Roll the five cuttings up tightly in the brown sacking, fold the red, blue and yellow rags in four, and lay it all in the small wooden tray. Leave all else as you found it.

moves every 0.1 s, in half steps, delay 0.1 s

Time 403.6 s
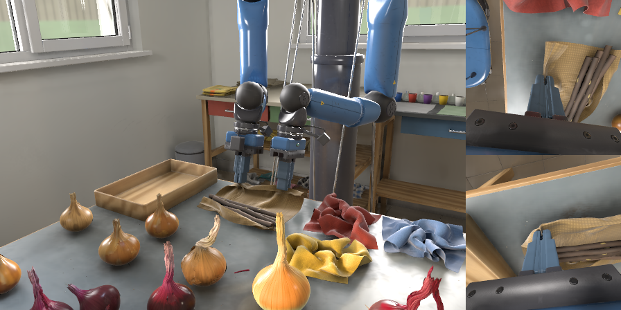C518 R502603505486597481583501444002e516560593 L529603489486597481441476423002e604560540

R502506503 L502506503
hold
hold
hold
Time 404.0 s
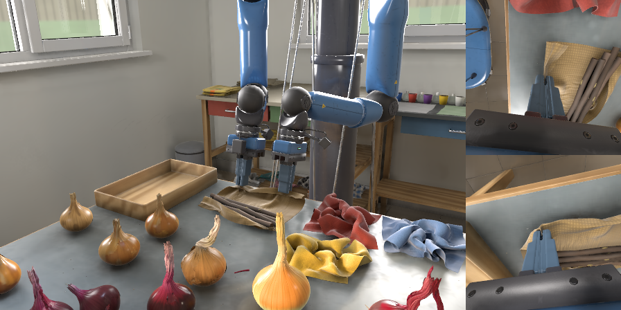C518 R502605506486597481583501444002e517560595 L530605490486597481441476423002e606560541

R503508508 L503508505
R507518515 L507518510
R508518516 L508518509
R506514513 L507514507
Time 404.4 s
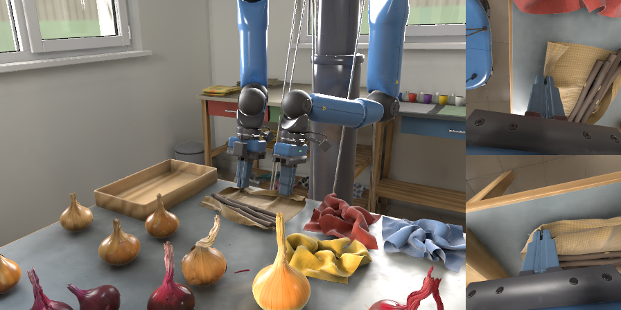C518 R503607508486597481583501444002e517560597 L531607491486597481441476423002e608560542

R504510509 L505512508
R501508509500500500515 L504508507500500500510
R502502506 L502502503
R502500506500500500533 L501498502500500500523
